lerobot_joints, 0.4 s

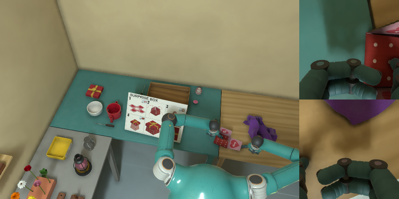R joints 91 86 -86 124 -118 70 -6, 468 -327 23, 26 -18 -95, -28 -96 10, 36, tips 0 -74 146, 12 -22 98, -12 -22 98. L joints 107 33 -87 91 -112 68 -16, 542 -42 23, 30 -10 -95, -25 -97 2, 37, tips 0 75 146, 12 22 98, -12 22 98. Torso joints 403. Base. Camera -477 182 1647, 60 14 -79, 21 -98 -1
{"right_j1.pos": 91.2, "right_j2.pos": 85.7, "right_j3.pos": -85.5, "right_j4.pos": 124.0, "right_j5.pos": -117.8, "right_j6.pos": 70.1, "right_j7.pos": -6.3, "right_grip.pos": 28, "right_thumb_x.pos": 0.0, "right_thumb_y.pos": -74.2, "right_thumb_z.pos": 145.9, "right_index_x.pos": 11.5, "right_index_y.pos": -21.6, "right_index_z.pos": 97.6, "right_middle_x.pos": -11.5, "right_middle_y.pos": -21.6, "right_middle_z.pos": 97.6, "left_j1.pos": 107.2, "left_j2.pos": 32.8, "left_j3.pos": -87.3, "left_j4.pos": 91.4, "left_j5.pos": -111.7, "left_j6.pos": 68.1, "left_j7.pos": -16.3, "left_grip.pos": 29, "left_thumb_x.pos": 0.0, "left_thumb_y.pos": 75.3, "left_thumb_z.pos": 145.5, "left_index_x.pos": 11.5, "left_index_y.pos": 21.7, "left_index_z.pos": 97.6, "left_middle_x.pos": -11.5, "left_middle_y.pos": 21.6, "left_middle_z.pos": 97.5, "t1.pos": 402.9, "forward.pos": 0.0, "left.pos": 0.0, "turn_left.pos": 0.0}

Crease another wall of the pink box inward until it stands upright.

{"right_j1.pos": 91.2, "right_j2.pos": 85.4, "right_j3.pos": -85.6, "right_j4.pos": 123.8, "right_j5.pos": -117.9, "right_j6.pos": 70.3, "right_j7.pos": -6.3, "right_grip.pos": 29, "right_thumb_x.pos": 0.0, "right_thumb_y.pos": -74.9, "right_thumb_z.pos": 145.6, "right_index_x.pos": 11.5, "right_index_y.pos": -21.7, "right_index_z.pos": 97.9, "right_middle_x.pos": -11.5, "right_middle_y.pos": -21.7, "right_middle_z.pos": 97.9, "left_j1.pos": 107.1, "left_j2.pos": 32.9, "left_j3.pos": -88.1, "left_j4.pos": 91.0, "left_j5.pos": -111.3, "left_j6.pos": 66.3, "left_j7.pos": -16.6, "left_grip.pos": 29, "left_thumb_x.pos": 0.0, "left_thumb_y.pos": 75.9, "left_thumb_z.pos": 145.4, "left_index_x.pos": 11.5, "left_index_y.pos": 21.6, "left_index_z.pos": 97.5, "left_middle_x.pos": -11.5, "left_middle_y.pos": 21.7, "left_middle_z.pos": 97.3, "t1.pos": 403.1, "forward.pos": 0.0, "left.pos": 0.0, "turn_left.pos": 0.0}
